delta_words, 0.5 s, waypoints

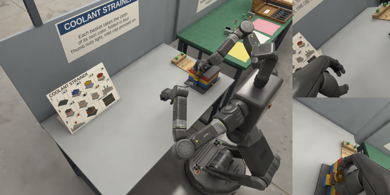R 383 1031 1149, 0 100 0, -45 0 89, 30, tips 13 23 123, 25 68 125, 5 69 125, -10 42 58, -22 41 52. L 147 1026 875, 7 100 6, 60 0 -80, 28, tips 15 -25 124, 24 -68 125, 6 -69 125, -10 -40 66, -22 -39 59. Base. Camera 1188, 0 75 66, 100 0 0

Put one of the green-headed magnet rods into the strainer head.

R up 21 tipaway 0 close 1t503501501i498501501m501500500r500499506l501499506 L right 0 open 1t500500500i500501500m500501500r500500500l501500499 B500500500
